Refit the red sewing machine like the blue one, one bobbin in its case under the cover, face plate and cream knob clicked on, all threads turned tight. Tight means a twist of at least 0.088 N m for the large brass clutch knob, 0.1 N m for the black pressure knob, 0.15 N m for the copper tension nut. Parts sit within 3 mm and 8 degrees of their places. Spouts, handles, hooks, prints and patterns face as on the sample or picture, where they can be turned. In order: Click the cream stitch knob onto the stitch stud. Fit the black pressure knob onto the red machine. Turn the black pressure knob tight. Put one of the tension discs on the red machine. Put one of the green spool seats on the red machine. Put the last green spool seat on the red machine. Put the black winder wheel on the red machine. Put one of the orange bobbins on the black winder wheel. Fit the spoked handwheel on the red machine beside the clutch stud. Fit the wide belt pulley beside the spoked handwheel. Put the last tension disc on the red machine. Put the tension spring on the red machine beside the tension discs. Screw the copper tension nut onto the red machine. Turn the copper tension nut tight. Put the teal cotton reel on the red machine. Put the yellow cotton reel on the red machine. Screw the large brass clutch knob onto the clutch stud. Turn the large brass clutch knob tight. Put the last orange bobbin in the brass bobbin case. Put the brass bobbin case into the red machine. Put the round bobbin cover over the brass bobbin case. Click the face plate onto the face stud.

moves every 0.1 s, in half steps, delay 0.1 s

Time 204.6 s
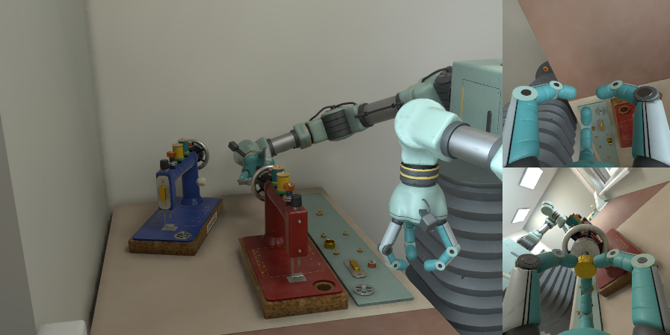C516 R506607590516499401476597496026t500478632i518510632m482510632e565586652 L562606461500600500408500462033t500524633i521488632m479488632e605554404

hold
hold
hold
hold
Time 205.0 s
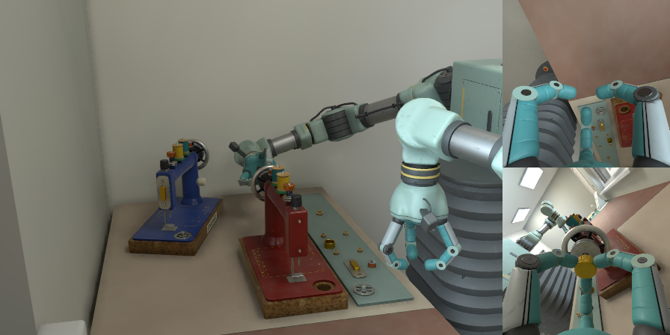C516 R506607589516499401476597496026t500478632i518510632m482510632e565586652 L563606461500600500408500462033t500524633i521488632m479488632e605554404

R504496498
R504496496
R504496496t500508495i489493493m511492492
hold
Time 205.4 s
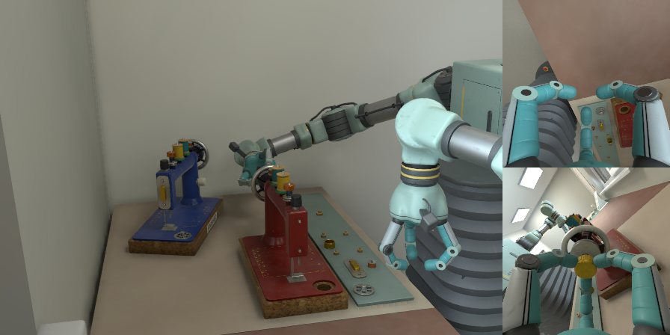C516 R506607589516500401476597496026t500478632i518510632m482510632e565586652 L563606461500600500408500462033t500524633i521488632m479488632e605554404

R504496498
hold
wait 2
R504496496
R504496490
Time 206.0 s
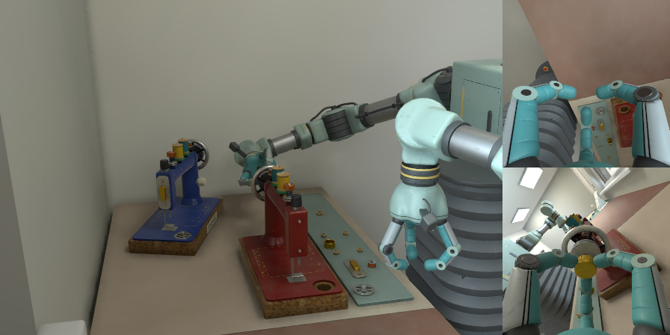C516 R506607589516500401476597496026t500478631i518510632m482510632e565586652 L563606461500600500408500462033t500524633i521488632m479488632e605554404

R505496488
R505496488
R505496488m510491493
R504496490
